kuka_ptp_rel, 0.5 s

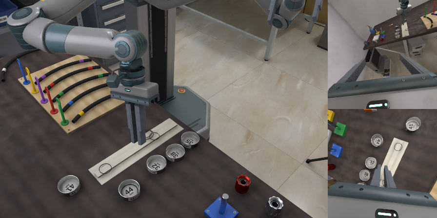R joints 47 74 -45 110 -116 86 102, 569 -541 65, 29 -16 -94, -92 -33 -23, 12. L joints 41 24 -14 130 -113 89 -20, 579 71 250, 45 -76 -47, -89 -32 -33, 128. Torso joints 643. Camera 1058 -833 687, -59 46 -67, 61 79 0

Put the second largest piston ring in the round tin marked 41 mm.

R: PTP_REL {A1 -5.28, A2 4.24, A3 2.30, A4 3.13, A5 10.52, A6 -5.86, A7 16.43}
